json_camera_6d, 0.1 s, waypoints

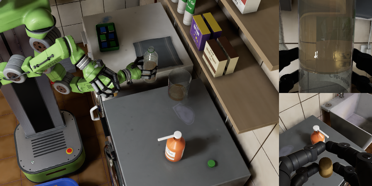R -97 -13 1287, 72 65 25, -46 72 -53, 0, tips 18 -6 146, 18 7 146, -18 17 147, -18 -18 147. L 59 -148 1722, 79 -34 52, -59 -66 47, 66, tips 19 41 146, 18 -41 146, -18 -40 146, -18 39 146. Camera 1449, 1 -59 -81
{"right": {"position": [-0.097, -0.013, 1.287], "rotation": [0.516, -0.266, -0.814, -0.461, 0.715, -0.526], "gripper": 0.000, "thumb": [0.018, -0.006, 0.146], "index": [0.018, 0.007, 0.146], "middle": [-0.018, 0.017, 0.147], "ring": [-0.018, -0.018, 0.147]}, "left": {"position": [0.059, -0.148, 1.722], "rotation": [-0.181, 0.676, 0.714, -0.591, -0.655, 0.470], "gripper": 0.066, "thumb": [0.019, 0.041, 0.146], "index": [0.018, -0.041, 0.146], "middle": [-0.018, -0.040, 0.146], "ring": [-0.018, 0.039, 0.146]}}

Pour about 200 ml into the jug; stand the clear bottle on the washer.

{"right": {"position": [-0.098, -0.013, 1.287], "rotation": [0.519, -0.260, -0.814, -0.469, 0.709, -0.526], "gripper": 0.000, "thumb": [0.018, -0.004, 0.145], "index": [0.018, 0.003, 0.145], "middle": [-0.018, 0.013, 0.144], "ring": [-0.018, -0.012, 0.145]}, "left": {"position": [0.059, -0.150, 1.722], "rotation": [-0.189, 0.660, 0.727, -0.591, -0.668, 0.453], "gripper": 0.052, "thumb": [0.019, 0.014, 0.140], "index": [0.018, -0.001, 0.135], "middle": [-0.018, -0.001, 0.135], "ring": [-0.018, 0.002, 0.135]}}
